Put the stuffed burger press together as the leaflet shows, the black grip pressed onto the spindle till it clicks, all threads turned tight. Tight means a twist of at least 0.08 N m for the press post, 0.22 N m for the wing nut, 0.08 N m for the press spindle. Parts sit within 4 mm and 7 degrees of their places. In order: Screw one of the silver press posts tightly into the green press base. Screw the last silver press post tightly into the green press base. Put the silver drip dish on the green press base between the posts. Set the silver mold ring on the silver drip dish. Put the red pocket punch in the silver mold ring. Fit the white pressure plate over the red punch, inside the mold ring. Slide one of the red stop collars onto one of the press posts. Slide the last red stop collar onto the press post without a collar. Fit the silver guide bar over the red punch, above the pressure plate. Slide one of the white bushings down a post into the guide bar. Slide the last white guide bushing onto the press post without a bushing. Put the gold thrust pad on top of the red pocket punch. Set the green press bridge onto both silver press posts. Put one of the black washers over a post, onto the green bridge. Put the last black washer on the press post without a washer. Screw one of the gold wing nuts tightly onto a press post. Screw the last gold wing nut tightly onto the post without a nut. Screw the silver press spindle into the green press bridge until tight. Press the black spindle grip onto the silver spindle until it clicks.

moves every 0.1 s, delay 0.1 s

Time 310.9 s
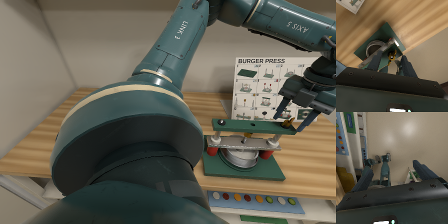C540 R590558182501600500531499405110e554501116 L590574326500600501567501426052e519501344 E572539

L500500500500443500500e500502501
L500500501499443500500e500502501
L500500500500444500500e500499499
L499500500500448500460e499501501
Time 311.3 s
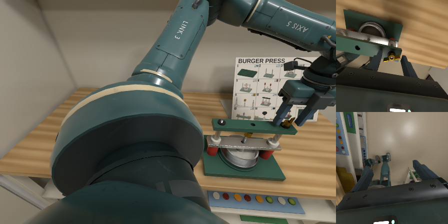C540 R590558182501600500531499405110e554501116 L590574326500600500600500503052e519501344 E572539

L500500500500467500460
L500500500500489500460
L500500500500499500490
L500500500500504500490
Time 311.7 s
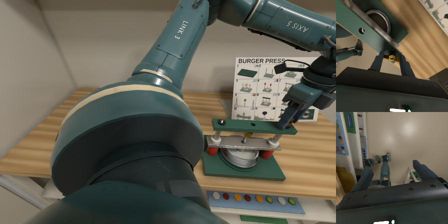C540 R590558182501600500531499405110e554501116 L590574326500600501591500542043e519501343 E572539

L500500500500524500490e499507505
L500500500500546500500
L500500500500555500500
L500500499500557500500e500511507
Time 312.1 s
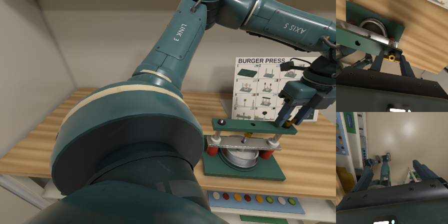C540 R590558182501600500531499405110e554501116 L590574326500600501600500496043e519503345 E572539

L500500499500556501500
L500500500500556501500
L499500499500557500500e500510505
L499500499501557501500
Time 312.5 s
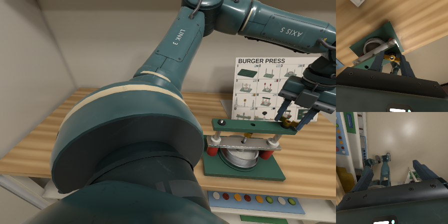C540 R590558182501600500531499405110e554501116 L590574326501600500562500422043e519507347 E572539

L499500500501557501500
L499500500501557501500e500508504
L499500500501557501500e501502501
L499500500501557500500
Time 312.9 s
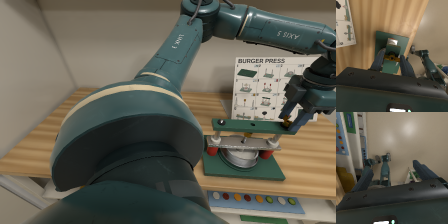C540 R590558182501600500531499405110e554501116 L590574325501600500480500402043e519511349 E572539

L499500500501557500500
L499500500501557500500e500498499
L499500500501558500500
L499500500501557500500
